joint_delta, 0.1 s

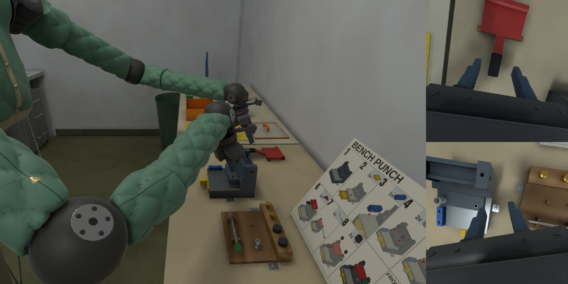R joints 56 16 -77 95 -137 80 45, 761 148 897, 31 17 -94, 48 -88 0, 41. L joints 35 55 -44 92 -131 70 34, 835 501 870, 37 5 -93, 12 -99 0, 57. Torso joints 811. Base. Camera 699 -637 1349, -2 91 -41, 100 4 3

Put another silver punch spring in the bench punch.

R491548513521499497512500 L500500500499500500500500 B500500500
